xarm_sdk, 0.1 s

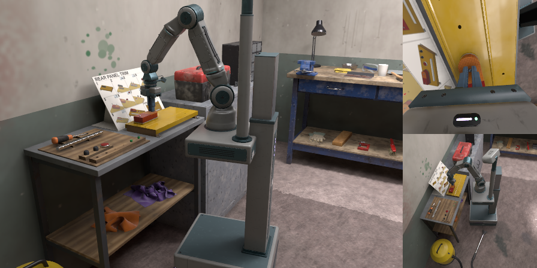R 446 -32 943, 0 0 -100, -93 37 0, 8. Base. Camera -361 1606 1433, 29 -90 -33, -95 -31 0
arm.set_servo_cartesian([446.5, -31.9, 942.6, 179.8, 0.1, -111.5])
arm.set_gripper_position(61)
base.move(0.0, 0.0, 0.0)

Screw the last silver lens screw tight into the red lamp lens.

arm.set_servo_cartesian([447.3, -30.1, 940.6, 179.4, 0.0, -140.1])
arm.set_gripper_position(0)
